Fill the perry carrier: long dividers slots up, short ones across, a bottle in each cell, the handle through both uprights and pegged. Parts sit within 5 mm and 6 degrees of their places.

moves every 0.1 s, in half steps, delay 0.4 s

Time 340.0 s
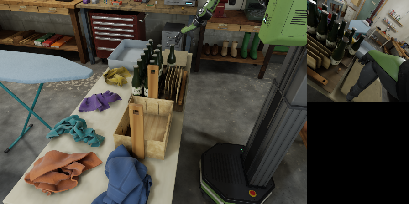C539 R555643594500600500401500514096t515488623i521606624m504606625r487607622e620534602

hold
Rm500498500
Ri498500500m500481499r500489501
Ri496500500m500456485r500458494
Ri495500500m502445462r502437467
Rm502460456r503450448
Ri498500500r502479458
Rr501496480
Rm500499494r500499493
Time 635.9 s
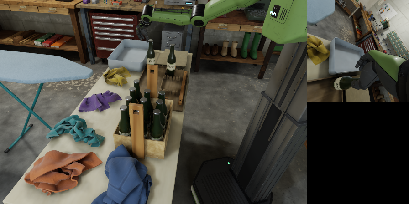C539 R486630579526594521439499579042t515518624i523575626m506575625r490540566e560578529

R520498526500512500500
R531498541501516499500
R534498543501518499500
R530500535500516497500
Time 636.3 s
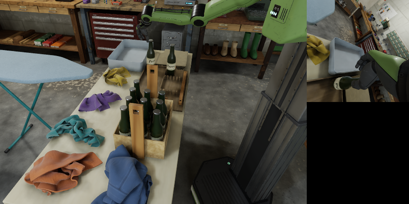C539 R486629579526594521439499579042t515518624i523575626m506575625r490540566e560578529

R524500524500512497500
R518502513500508500500
R510504507500506500500
R506504503
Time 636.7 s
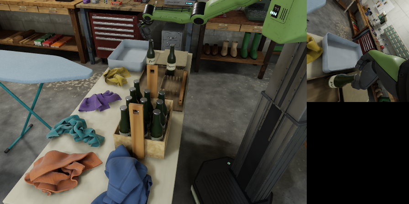C539 R491629587528594518448499585042t515518624i523575626m506575625r490540566e560576531

hold
hold
hold
R501510499500498500500
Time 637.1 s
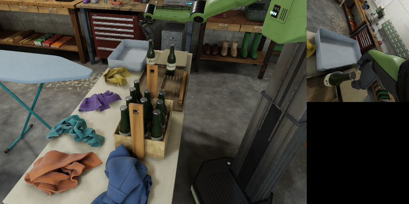C539 R495630590530594516454500589042t515518624i523575626m506575625r490540566e560575532

R501522499500494500500
R503534500500490500500
R500538500500488500500
R500536500500490500500
R500528500500492500500
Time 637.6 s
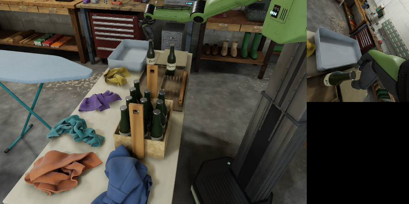C539 R495631590530594516454500589042t515518624i523575626m506575625r490540566e560575532

R500520500501494501500
R499514499501496501500
R500506497500498500500
hold
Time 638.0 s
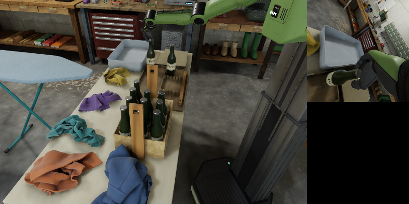C539 R495638591530594518448500585042t515518624i523575626m506575625r490540566e561577531

R500500500
Rt500504500i500496500m500496500
Rt500505500i500495500m500495500
Rt500505500i500495500m500495500
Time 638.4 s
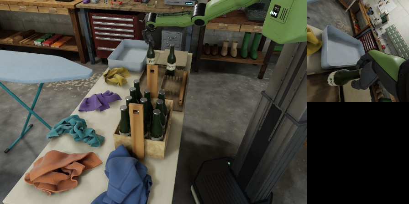C539 R496641591529594519445500583042t515518624i523575626m506575625r490540566e561578530

Rt500504500i500495500m500495500
Rt500504500i500495500m500495500
Rt500504500i500495500m500495500
Rt500504500i500494500m500495500
Rt500499500i500499500m500499500
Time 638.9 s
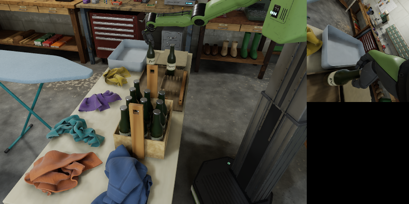C539 R495641591529594519445500583033t515523624i523571626m506570625r490540566e561578530

Rt501511497i499494498m500495498r500500499
Rt502523492i499489496m499491495r500500497
Rt503531489i498485495m499487494
Ri498485495r500500497
Ri498484495m500486495r500500497
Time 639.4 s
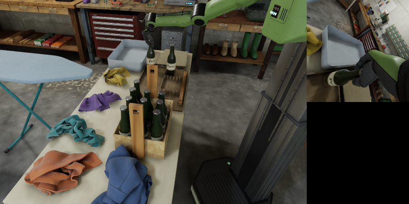C539 R495641591529594519445500583024t515526624i524566626m506565625r490540566e561578530

Rt503529489
Rr500500497
R499498499
R499490499500502500500m499486494r500501497
R499478499500506500500
